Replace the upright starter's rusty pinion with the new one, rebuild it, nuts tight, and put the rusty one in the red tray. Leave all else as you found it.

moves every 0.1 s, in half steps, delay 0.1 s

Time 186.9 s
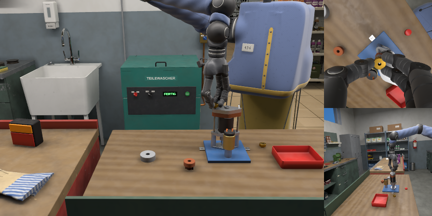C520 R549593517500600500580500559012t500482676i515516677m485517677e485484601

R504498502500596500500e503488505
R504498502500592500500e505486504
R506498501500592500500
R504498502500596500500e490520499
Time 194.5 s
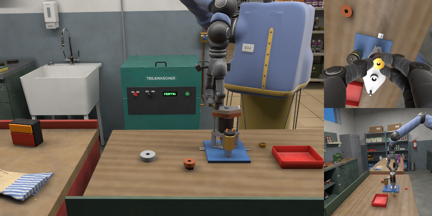C520 R550594517500600500497500600012t500480676i515515677m485515677e502457604

R505496504500602500500e477530494
R505496504500602500500
R507496503500602500500e479530495
R506496501502602499500
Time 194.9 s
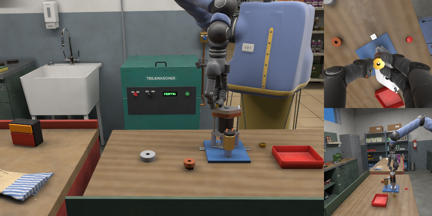C520 R550594517500600500565501576012t500480676i515515677m485515677e497463604

R506496501500602500500e482530495
R506496501500602500500
R506496501500600500500e482528495
R506496501500600500500
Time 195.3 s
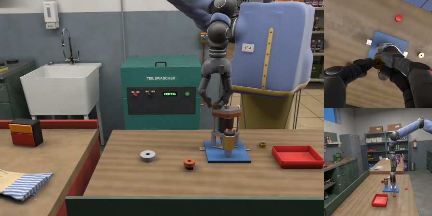C520 R550594517500600500599500512012t500480676i515515677m485515677e493469603

R507496500500602500500e485526496
R507496500499602498500
R507496500499602498500
R506496498500602500500e487528495
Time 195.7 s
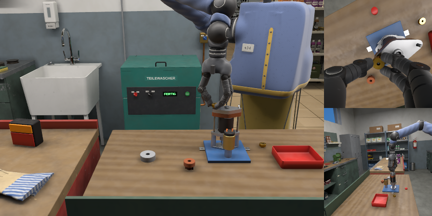C520 R550594517500600500587500450012t500480676i515515677m485515677e489474602

R506496498500600500500
R506496498500600500500e489524495
R506494498499600498500
R506496498500602500500e488524496
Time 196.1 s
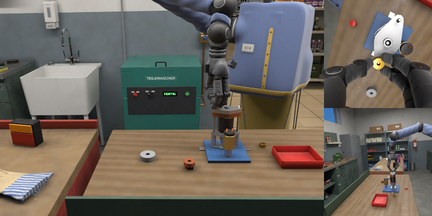C520 R550594517500600500522500403012t500480676i515515677m485515677e487480601

R503496498500578500500
R503494498500536500500
hold
hold
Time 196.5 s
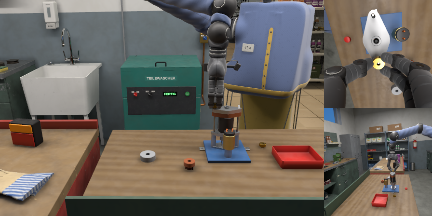C520 R550594517500600500478500402012t500480676i515515677m485515678e485483601

R503494498t500516493i500490496m500488495e504490502
R503492498500496500500t500505498i500497499m500496499e509478503
R503488498500492500500t500499500i500501500m500501500e512472507
R504486499500484500500t500498500i500502500m500502500e512472507
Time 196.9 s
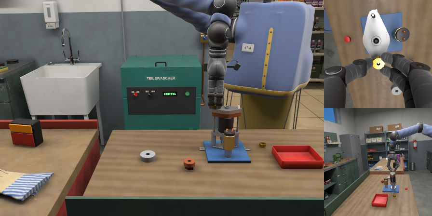C520 R550593517500600500480500402014t500479676i515515677m485515678e486481601

R504488499498452501500t500498500i500503500m500504500e512472507
R504492499498420501500t500497500i500506500m500505500e511476505
R503498501500404500500t500495500i500507500m500508500e511480502
R503498501500400500500t500498500i500506501
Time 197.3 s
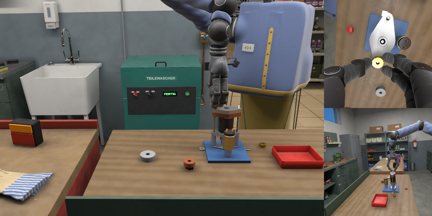C520 R550592517500600500520500402022t500475676i515519677m485520678e489475602

R503498501500400500500t500499500i500504501e512480504
R503498501500402500500
R503496501500402500500
R504498502501404502500i500501500
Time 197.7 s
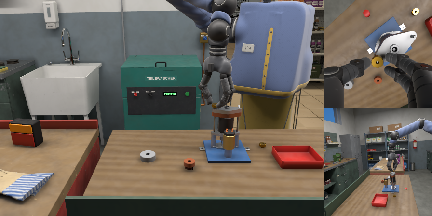C520 R550592517500600500574500432028t500473676i515524678m485525678e492470603

R503498501499406503500
R503498501498404501500
R503498501500400500500
R504498502500398500500e514480500
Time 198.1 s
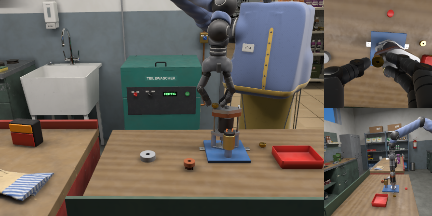C520 R550592517500600500600500504029t500473676i515525678m485525678e494466604

R503498501500396500500
R503496501500396500500e521474503
R503498501500396500500
R504496502498396501500
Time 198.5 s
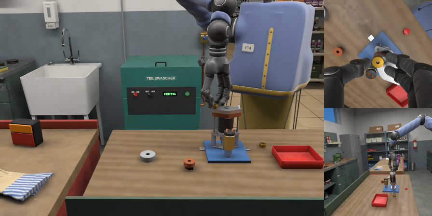C520 R550592517500600500570500571029t500473676i515525678m485525678e498461604

R504496502498396501500e524472500
R503498501498396501500
R503496498500396500500
R503498501501396502500e528474498
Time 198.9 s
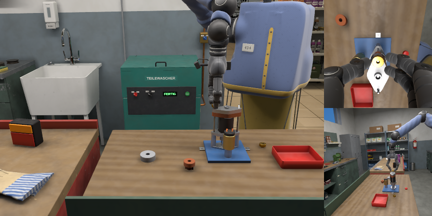C520 R550592517500600500502500600029t500473676i515525678m485525678e503455605

R503496501500396500500
R504496502500396500500e532472500
R501498502498396501500
R503498501498396501500e533474499
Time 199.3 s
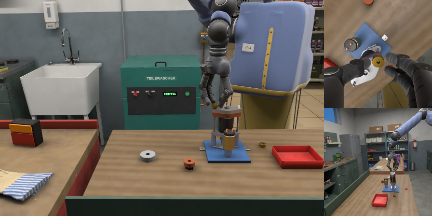C520 R550592517500600500433500574029t500473676i515525678m485525678e510449605

R503498501500396500500
R503498501500396500500
R503498501500396500500e537476497
R503496501500398500500
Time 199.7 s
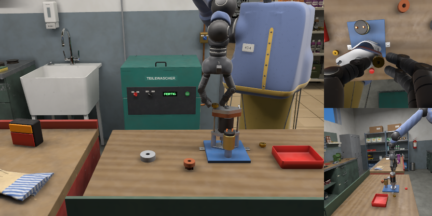C520 R550592517500600500400500508029t500473676i515525678m485525678e517443605

R504496502500398500500
R503496501500428500500
R503498501500470500500
hold
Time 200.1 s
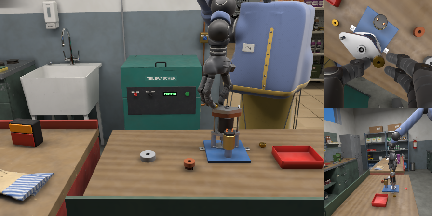C520 R550592517500600500412500453029t500473676i515525678m485525678e524438605

hold
R503504501498502501500t500502500i500498500m500498500
R503508501498504501500t500505500i500495500m500495500e482516491
R504506502500504500500e480518492
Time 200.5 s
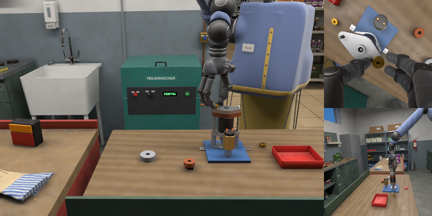C520 R550593517500600500413500451027t500474676i515524678m485524678e524438605

R503500501500504500500t500505500i500495500m500495500
R503498501500504500500t500499500i500495500m500495500
Rt500499500i500495500m500495500
R503498501500504500500i500495500m500495500
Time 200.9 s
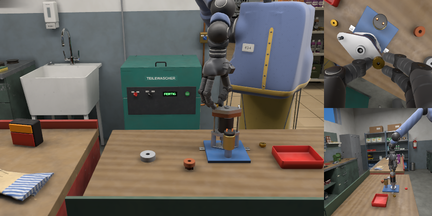C520 R550593517500600500411500454019t500477677i515518678m485518678e522440605

R503498501500506500500i500500499m500499500
R503498501500516500500t500509497i500494498m500494498
R504498502500534500500t500518493i500488495m500488495
R503498501500564500500t500525489i500482492m500482492
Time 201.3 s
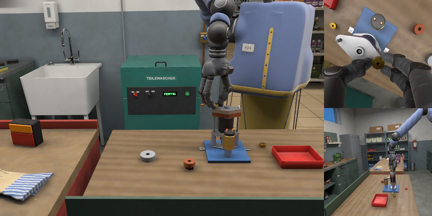C520 R550594517500600500408500462016t500478676i515516678m485516678e521440605

R503496501500590500500t500517493i500487495m500486494
R503496501500604500500m500487495e466530496
R503496501500606500500t500520492i500485495m500485494
R503496501500604500500t500523490i500484494m500483493
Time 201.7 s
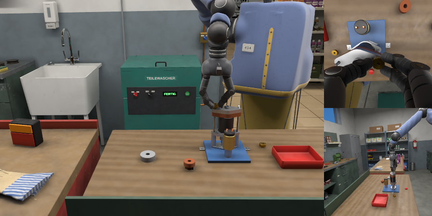C520 R550594517500600499403500525013t500479676i515515677m485515677e514445605

R503496501500604500500e465532495
R503496501500602500500t500522490
R504496502500602500500i500484493
R504496502500602500500e472532497
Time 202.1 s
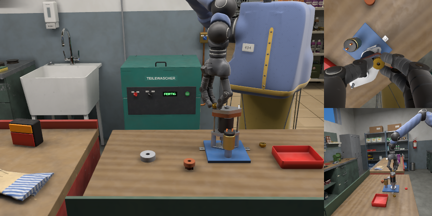C520 R550594517500600499446500584013t500480676i515515677m485515677e508451605

R504496502500602500500
R504494502500602500500e473530496
R504496502500602500500
R504496502502602499500e475530495
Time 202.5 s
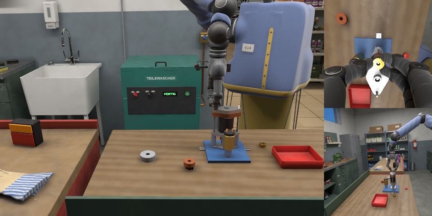C520 R550594517499600500517501599012t500479676i515514677m485515677e502457604

R504494502499602498500
R504494502500602500500
R506496501500602500500e479530495
R506496501500602500500
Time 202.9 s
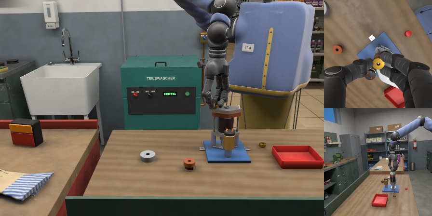C520 R550594517500600500578500562012t500479676i515514677m485515677e496464604

R506494501500602500500e481528496
R506494501500600500500
R506494501500602500500e482528495
R506494501500602500500
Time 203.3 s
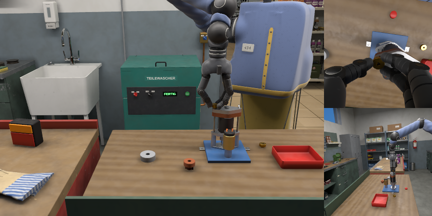C520 R550594517500600500600500493012t500479676i515514677m485515677e493469603

R506494501500602500500e485528496
R504494499500600500500
R504494499499602498500e486526497
R504494499499602498500
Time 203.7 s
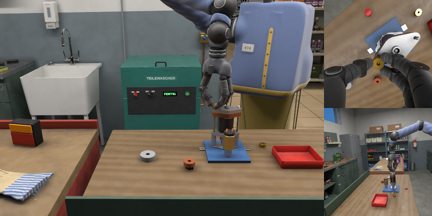C520 R550594517500600500576500435012t500479676i515514677m485515677e489475602

R504494499500602500500
R504494499500602500500e490528492
R503494498500602500500
R503494498500576500500e493516497
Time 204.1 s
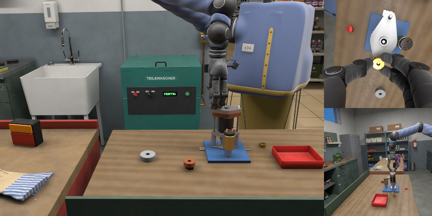C520 R550594517500600500503500400012t500479676i515514677m485515677e487480601

R503494498500536500500
hold
hold
Rt500521491i500486494
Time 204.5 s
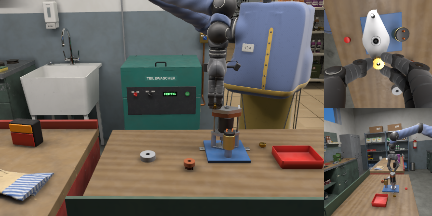C520 R550594517500600500478500402012t500479676i515514677m485515677e486482601

R503492498t500510496i500493497m500492497e504490502
R503490498500496500500t500499500i500500501m500501500e508480504
R504488499500492500500t500499500i500502500m500502500e512472507
R503484501500484500500t500498500i500503500m500503500e513470508
R503488501498452501500t500498499i500504499m500504499e512472507
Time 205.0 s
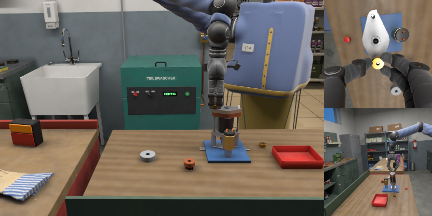C520 R550593517500600500480500402017t500477677i515515678m485516678e488478602

R503496501498420501500t500495500i500508500m500507500e512478504
R503498501500404500500t500497500m500507500
R501498502501400502500i500506501m500505501e513480501
R501498502501402502500
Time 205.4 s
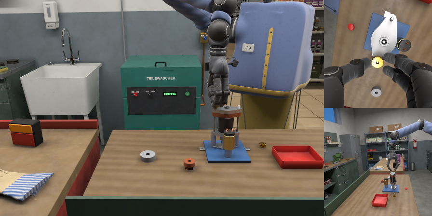C520 R550592517500600500529500404026t500473676i515522677m485522678e490472603

R503496501500404500500e514478503
R504498502500408500500m500501500e504494502
R503496501500406500500
R503498501500402500500
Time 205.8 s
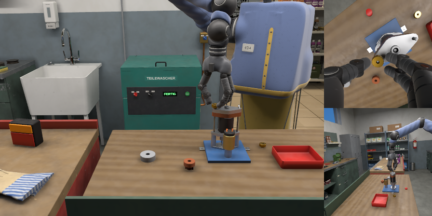C520 R550592517500600500583500444029t500473676i515525678m485525678e493468604

R503498501498398501500e516478502
R506498501498398501500
R506498501501396502500e522474500
R503496501501396502500
